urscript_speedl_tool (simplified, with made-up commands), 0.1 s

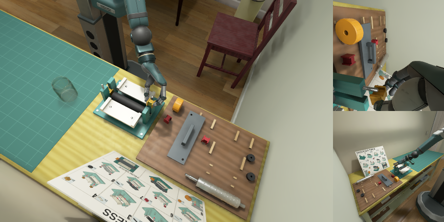R -8 624 364, -31 65 -69, 88 -8 -47, 24, tips 21 33 125, 24 70 127, 4 74 125. Base. Camera 790, 8 89 45, 100 -9 0

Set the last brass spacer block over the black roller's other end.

speedl(in_tool([0.009, -0.016, 0.000, 0.04, 0.01, 0.03]), a=5)
rq_move(230)
set_thumb([0.000, 0.000, 0.000])
set_index([0.000, 0.000, 0.000])
set_middle([0.000, 0.000, 0.000])
set_base([0.000, 0.000, 0.00])
